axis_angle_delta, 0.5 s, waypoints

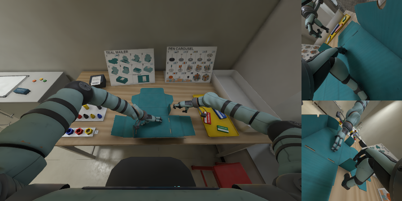R 465 -191 82, 7 25 -97, 25 93 26, 31, tips 13 9 91, 13 69 91, 5 37 62. L 404 -5 -3, 1 -2 -100, -19 98 -2, 81, tips 13 32 88, 18 -110 90, 3 -112 90. Base. Head 0 49. Camera 86 0 665, 62 0 -78, 0 -100 0

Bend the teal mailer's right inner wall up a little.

right position: -5.8 -8.3 -4.9; rotation: 0.30 0.89 0.36 0.5; gripper: 3.1; thumb: 0.0 0.0 0.0; index: 0.0 -0.1 -0.1; middle: 0.0 0.0 0.0
left position: -0.1 0.3 -1.2; rotation: 0.90 0.44 0.02 1.5; thumb: -0.2 -0.5 0.4; index: 0.0 0.0 0.0; middle: -0.1 2.1 0.9
base: 0.0 0.0 0.0
